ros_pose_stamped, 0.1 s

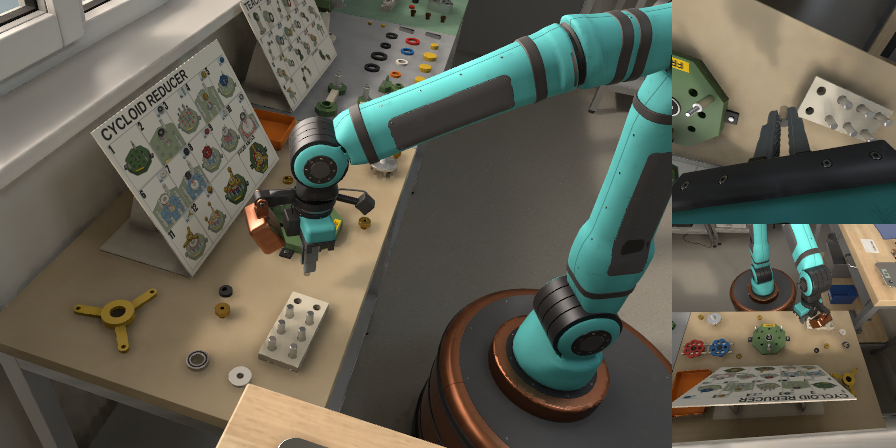R 599 188 802, 0 1 -100, -50 86 1, 11. Camera 461 851 1465, 11 -76 -64, -97 -23 10
pose: {position: {x: 0.5990, y: 0.1882, z: 0.8016}, orientation: {x: -0.260, y: 0.966, z: 0.003, w: 0.001}}
gripper: {position: 0.0107}

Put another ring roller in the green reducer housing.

pose: {position: {x: 0.6359, y: 0.1328, z: 0.8011}, orientation: {x: -0.260, y: 0.966, z: 0.000, w: 0.001}}
gripper: {position: 0.0000}
